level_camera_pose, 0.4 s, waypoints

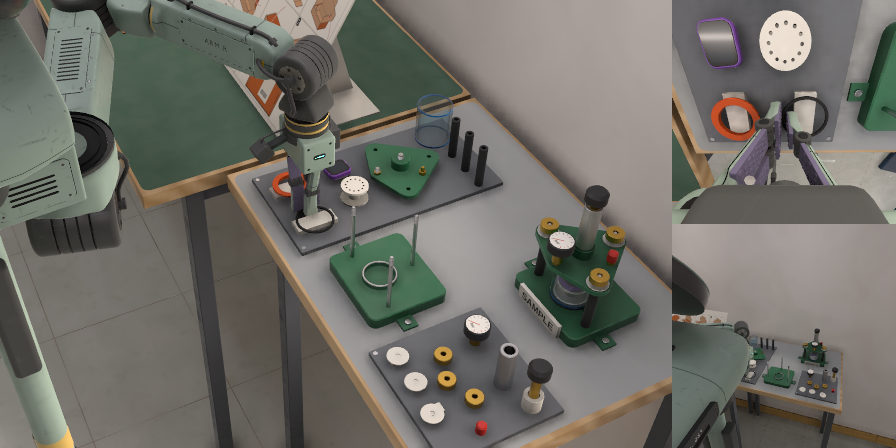R -35 981 1070, 0 100 0, 44 0 -90, 6. Base. Camera 1005, 1 69 72, 100 -1 0
R491745518500600500544500410006 B500500500

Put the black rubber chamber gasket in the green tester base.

R491746518500600500544500410000
